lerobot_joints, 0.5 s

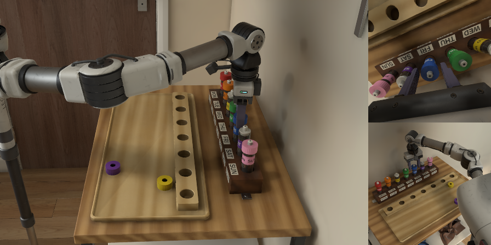R joints 17 99 -88 65 -84 96 -140, 856 176 115, 1 0 -100, -15 99 0, 51. Torso joints 601. Base. Camera 939 -804 696, -20 83 -53, 97 25 2
{"j1.pos": 16.7, "j2.pos": 98.6, "j3.pos": -87.5, "j4.pos": 64.7, "j5.pos": -83.6, "j6.pos": 95.6, "j7.pos": -140.1, "grip.pos": 46, "t1.pos": 601.1, "forward.pos": 0.0, "left.pos": 0.0, "turn_left.pos": 0.0}

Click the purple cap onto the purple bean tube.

{"j1.pos": 16.1, "j2.pos": 101.0, "j3.pos": -86.2, "j4.pos": 63.1, "j5.pos": -82.2, "j6.pos": 98.0, "j7.pos": -140.7, "grip.pos": 46, "t1.pos": 601.1, "forward.pos": 0.0, "left.pos": 0.0, "turn_left.pos": 0.0}
